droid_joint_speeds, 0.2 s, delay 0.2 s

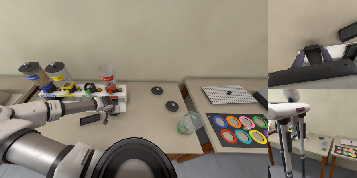R joints -80 106 125 130 117 45 118, 599 151 65, 25 1 -97, -4 100 0, 52. Torso joints 662. Base. Head 1 49. Camera 248 1 731, 66 1 -75, 1 -100 0

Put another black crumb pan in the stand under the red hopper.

[0.20, -0.10, -0.02, -0.32, -0.20, 0.02, 0.25, 0.56, -0.006, 0.000, 0.000, 0.00, 0.00, 0.00]
